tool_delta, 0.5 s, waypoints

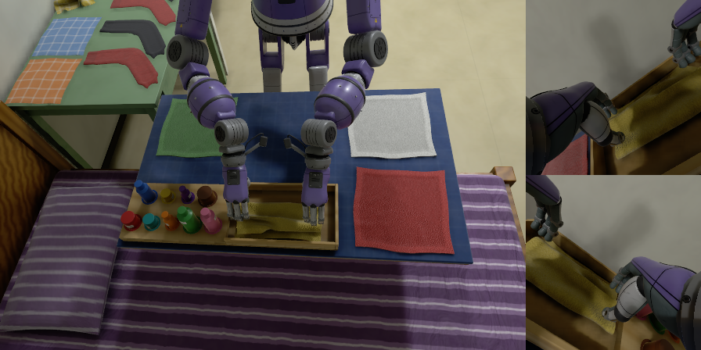R -176 933 454, -1 99 -15, -4 -15 -99, 40, tips 15 19 124, 21 75 125, 4 73 125, -13 74 122. L 5 932 431, -2 99 -15, 14 16 98, 38, tips 15 -20 125, 21 -73 126, 4 -74 126, -13 -73 122. Base. Camera 992, -12 85 51, 99 13 0

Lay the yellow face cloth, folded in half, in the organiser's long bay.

R501480495500500500490t500504500i500495500m500495500r500496500 L501525495500500500486t500489498i500508499m500506499r500503500 B500500500
